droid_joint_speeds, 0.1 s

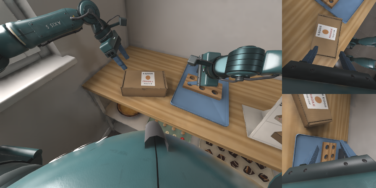R joints 120 55 -123 129 -126 53 -7, 487 -178 1019, 68 17 -71, 72 3 69, 69. L joints 94 43 -85 90 -70 74 -42, 521 125 1039, 7 -48 -87, -100 -6 -4, 70. Torso joints 387. Base. Head 6 50. Camera 106 8 1311, 64 7 -77, 10 -99 0

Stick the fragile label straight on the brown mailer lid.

done
